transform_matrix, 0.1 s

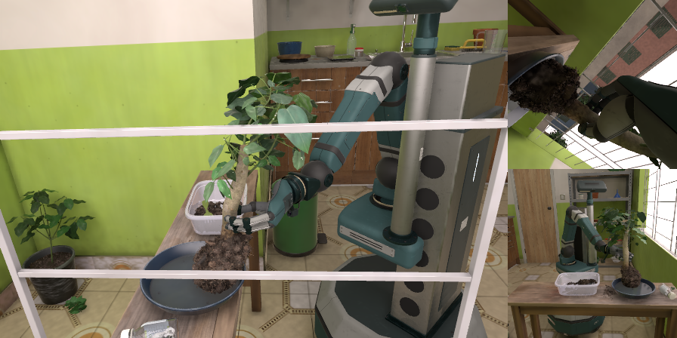R 81 633 147, 59 81 -5, -81 59 0, 22, tips 15 28 124, 24 65 125, 6 65 125. Camera -433 998 509, 71 -60 -38, -66 -75 -4
matrix: -0.030 -0.810 0.586 0.081 -0.043 0.587 0.808 0.633 -0.999 -0.001 -0.052 0.147; gripper: 0.022; thumb: 0.015 0.028 0.124; index: 0.024 0.065 0.125; middle: 0.006 0.065 0.125

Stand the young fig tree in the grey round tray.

matrix: -0.031 -0.808 0.588 0.081 -0.043 0.589 0.807 0.633 -0.999 0.000 -0.053 0.146; gripper: 0.009; index: 0.024 0.066 0.125
